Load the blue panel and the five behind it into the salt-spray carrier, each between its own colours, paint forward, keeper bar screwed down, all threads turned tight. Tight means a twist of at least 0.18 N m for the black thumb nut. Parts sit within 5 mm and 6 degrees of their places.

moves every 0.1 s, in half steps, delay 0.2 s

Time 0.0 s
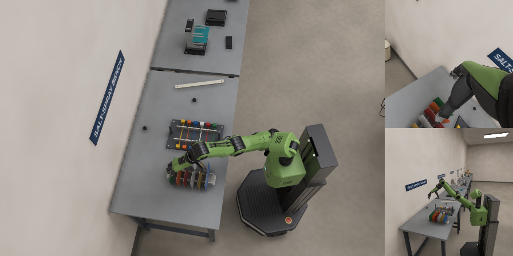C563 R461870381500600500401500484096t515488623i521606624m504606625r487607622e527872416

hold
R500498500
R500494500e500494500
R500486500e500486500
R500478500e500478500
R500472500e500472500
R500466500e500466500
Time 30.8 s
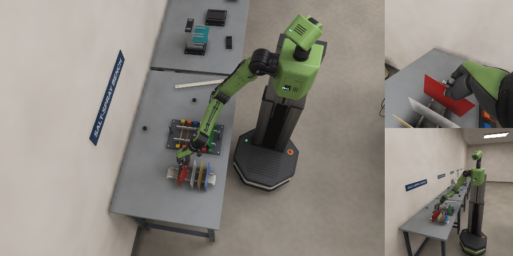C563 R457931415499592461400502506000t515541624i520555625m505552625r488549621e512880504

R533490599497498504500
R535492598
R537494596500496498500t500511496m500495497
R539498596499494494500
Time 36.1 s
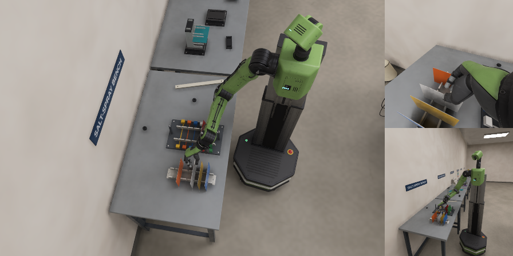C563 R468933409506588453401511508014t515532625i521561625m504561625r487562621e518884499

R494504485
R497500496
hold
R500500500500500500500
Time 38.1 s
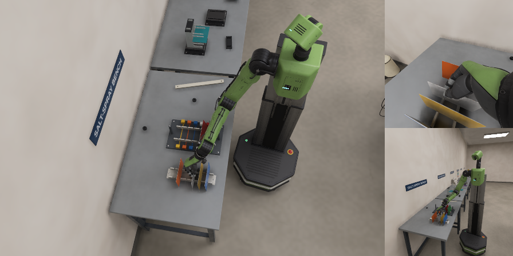C563 R468943402511588453402516508000t515540625i521554626m504554625r487552622e521885489

R500498500r500497499
R498488502496500503500t501512496
R495474507495498505500
R489462508497498508500m500498499
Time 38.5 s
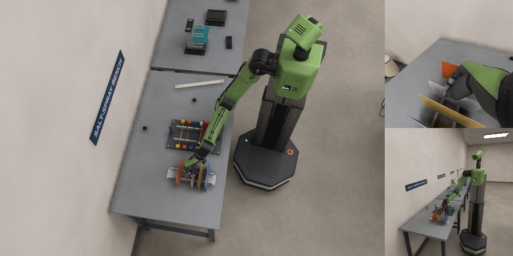C563 R468942403510587452402516507000t515541624i521554625m504554625r487552622e520885490

R487454508499498508500
R489458506499498508500
R490470503
R496484501
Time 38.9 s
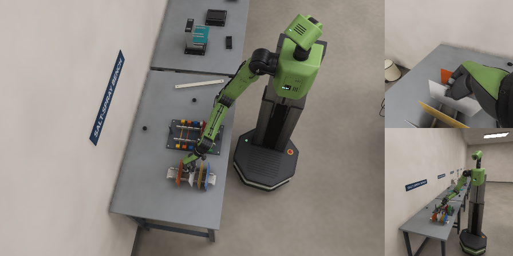C563 R465934404506587451401510506000t515542624i521554625m504554625r487552622e518884494

hold
R500500500500500500500
hold
R500498502
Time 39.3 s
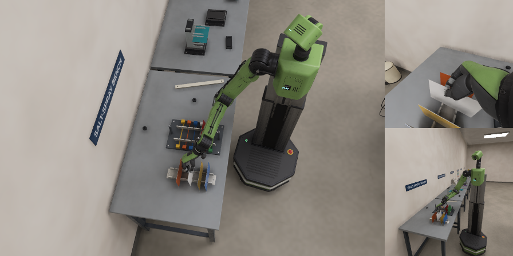C563 R465932404505587451401509506000t515542624i521554625m504554625r487552622e517884495

R502492518498500502500
R505488538499500504500
R507486568497502506500
R510484589495502507500
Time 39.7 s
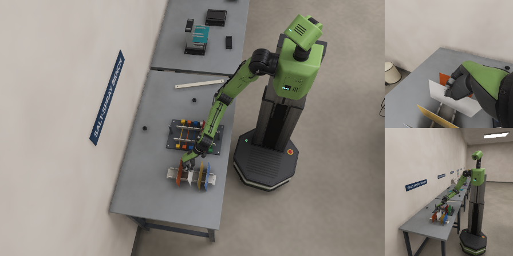C563 R465931408504587451400507506000t515542624i521554625m504554625r487552622e516883500

R511486603495500505500
R512488607494500503500
R510492608
R510494606497498496500
